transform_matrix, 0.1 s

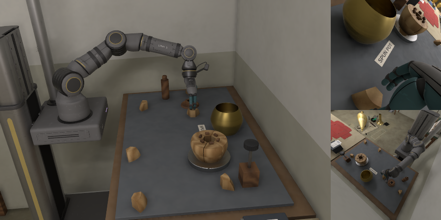R 576 11 74, 3 21 -98, -12 -97 -21, 45, tips 13 10 105, 18 68 105, 4 68 106. Base. Camera 419 -1230 694, 2 89 -46, 100 -6 -5
matrix: 0.993 -0.115 0.031 0.576 -0.119 -0.971 0.209 0.011 0.006 -0.211 -0.977 0.074; gripper: 0.045; thumb: 0.013 0.010 0.105; index: 0.018 0.068 0.105; middle: 0.004 0.068 0.106
base: 0.000 0.000 0.000

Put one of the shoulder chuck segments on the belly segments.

matrix: 0.993 -0.115 0.031 0.577 -0.119 -0.971 0.208 0.011 0.006 -0.210 -0.978 0.071; index: 0.018 0.069 0.105; middle: 0.003 0.068 0.106
